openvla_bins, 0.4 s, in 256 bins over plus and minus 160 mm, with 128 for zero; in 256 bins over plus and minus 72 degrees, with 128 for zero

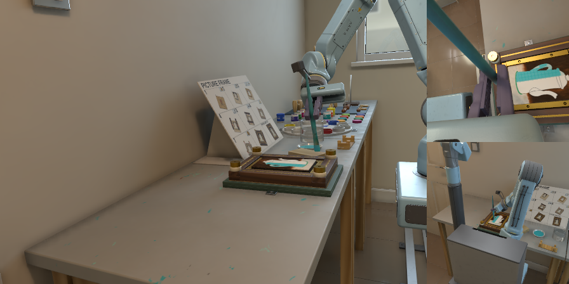R 239 -68 883, -28 74 -61, -88 6 47, 9. Base. Camera 304, -7 -98 -20

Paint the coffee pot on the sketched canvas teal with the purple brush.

108 136 168 101 136 116 0 128 128 128
